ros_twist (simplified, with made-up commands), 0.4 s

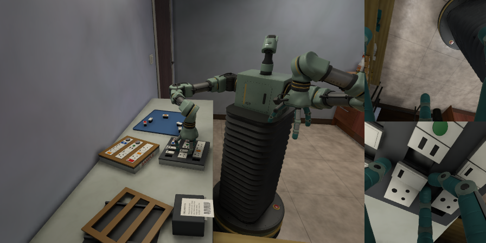R 516 -135 57, 0 -5 -100, -52 85 -4, 41, tips 0 -58 147, 12 6 147, -11 7 148. L 356 280 295, 0 0 -100, 0 -100 0, 142, tips 0 82 147, 71 -41 147, -71 -41 147. Base. Camera 1161 496 658, -62 -65 -43, -72 70 -1

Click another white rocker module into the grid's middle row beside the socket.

right_twist: {linear: {x: -0.001, y: 0.002, z: 0.039}, angular: {x: 0.00, y: 0.00, z: 0.00}}
right_gripper: {position: 0.043}
right_thumb: {thumb_x: 0.000, thumb_y: 0.000, thumb_z: 0.000}
right_index: {index_x: 0.004, index_y: 0.008, index_z: 0.000}
right_middle: {middle_x: -0.007, middle_y: 0.004, middle_z: -0.001}
left_twist: {linear: {x: 0.000, y: 0.000, z: 0.000}, angular: {x: 0.00, y: 0.00, z: 0.00}}
left_gripper: {position: 0.142}
left_thumb: {thumb_x: 0.000, thumb_y: 0.000, thumb_z: 0.000}
left_index: {index_x: 0.000, index_y: 0.000, index_z: 0.000}
left_middle: {middle_x: 0.000, middle_y: 0.000, middle_z: 0.000}
cmd_vel: {linear: {x: 0.000, y: 0.000}, angular: {z: 0.000}}
